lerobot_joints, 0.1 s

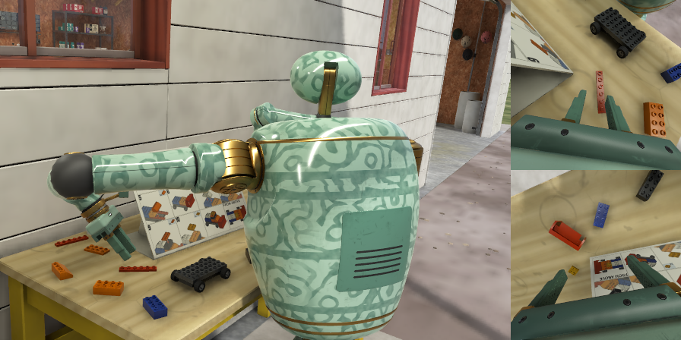R joints 106 18 -84 96 133 -120 -87, 500 -37 170, 0 -1 -100, -44 90 -1, 110. L joints 66 89 -74 101 152 -98 95, 349 407 46, -28 -55 -78, -89 46 -1, 36. Torso joints 214. Base. Camera -834 647 590, 87 -43 -25, -43 -90 8
{"right_j1.pos": 105.5, "right_j2.pos": 18.0, "right_j3.pos": -83.5, "right_j4.pos": 96.0, "right_j5.pos": 132.7, "right_j6.pos": -119.7, "right_j7.pos": -87.0, "right_grip.pos": 100, "left_j1.pos": 66.4, "left_j2.pos": 88.7, "left_j3.pos": -74.3, "left_j4.pos": 100.5, "left_j5.pos": 152.4, "left_j6.pos": -98.0, "left_j7.pos": 94.9, "left_grip.pos": 32, "t1.pos": 214.4, "forward.pos": 0.0, "left.pos": 0.0, "turn_left.pos": 0.0}

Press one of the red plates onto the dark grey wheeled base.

{"right_j1.pos": 105.5, "right_j2.pos": 18.0, "right_j3.pos": -83.5, "right_j4.pos": 96.1, "right_j5.pos": 132.7, "right_j6.pos": -119.7, "right_j7.pos": -87.0, "right_grip.pos": 100, "left_j1.pos": 70.2, "left_j2.pos": 81.1, "left_j3.pos": -71.1, "left_j4.pos": 94.7, "left_j5.pos": 149.9, "left_j6.pos": -115.0, "left_j7.pos": 94.6, "left_grip.pos": 32, "t1.pos": 214.4, "forward.pos": 0.0, "left.pos": 0.0, "turn_left.pos": 0.0}
